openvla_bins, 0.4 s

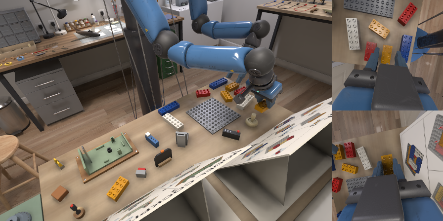R 360 -33 654, 49 43 75, 55 52 -66, 30. L 319 -153 852, -35 85 39, -54 -52 66, 46. Base. Camera 530, -8 -75 -66

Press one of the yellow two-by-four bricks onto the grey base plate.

58 137 131 128 128 127 54 128 128 128 128 128 128 126 128 128 128
